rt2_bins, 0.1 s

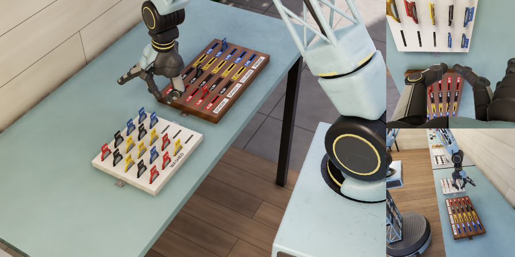R 629 -215 91, 11 -2 -99, 98 -14 11, 11, tips 0 -19 176, 30 124 157, 0 16 178, -30 124 157. Camera 69 738 996, 32 -65 -69, -91 -41 -4

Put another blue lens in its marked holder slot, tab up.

0 129 138 125 128 128 128 237 128 128 128 128 128 128 128 128 128 128 128 128
